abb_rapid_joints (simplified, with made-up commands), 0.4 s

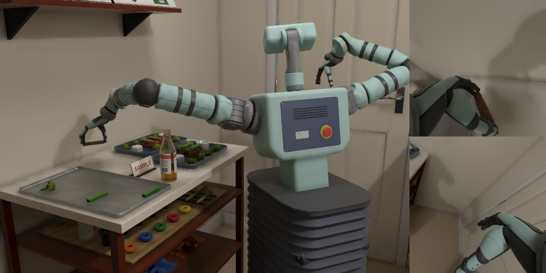R joints 98 124 -48 131 -99 94 -169, 354 -340 277, 0 0 -100, 100 0 0, 81, tips 13 -10 103, 18 89 104, 3 90 105. L joints 79 112 -82 91 93 -84 130, 428 678 102, 21 3 -98, 10 -100 0, 69, tips 13 2 104, 20 -79 105, 5 -81 105. Torso joints 195. Base. Camera -1177 796 508, 91 -33 -25, -35 -94 -2
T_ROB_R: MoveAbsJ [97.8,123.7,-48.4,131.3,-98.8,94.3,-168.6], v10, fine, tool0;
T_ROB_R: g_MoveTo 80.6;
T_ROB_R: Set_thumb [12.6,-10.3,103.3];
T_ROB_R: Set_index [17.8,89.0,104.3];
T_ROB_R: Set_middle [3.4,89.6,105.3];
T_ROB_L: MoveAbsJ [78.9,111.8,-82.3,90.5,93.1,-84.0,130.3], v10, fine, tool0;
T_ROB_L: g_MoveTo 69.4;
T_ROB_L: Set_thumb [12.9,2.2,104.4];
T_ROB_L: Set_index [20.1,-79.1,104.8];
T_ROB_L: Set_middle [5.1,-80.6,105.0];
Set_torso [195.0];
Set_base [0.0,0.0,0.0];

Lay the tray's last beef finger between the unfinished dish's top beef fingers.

T_ROB_R: MoveAbsJ [97.8,123.8,-48.5,131.3,-98.8,94.3,-168.6], v10, fine, tool0;
T_ROB_L: MoveAbsJ [80.0,107.3,-77.7,99.0,89.5,-78.1,119.0], v300, fine, tool0;
T_ROB_L: g_MoveTo 54.8;
T_ROB_L: Set_thumb [13.3,-3.7,105.1];
T_ROB_L: Set_index [19.8,-74.2,105.3];
T_ROB_L: Set_middle [4.9,-80.2,105.0];
Set_base [0.1,-0.1,0.0];
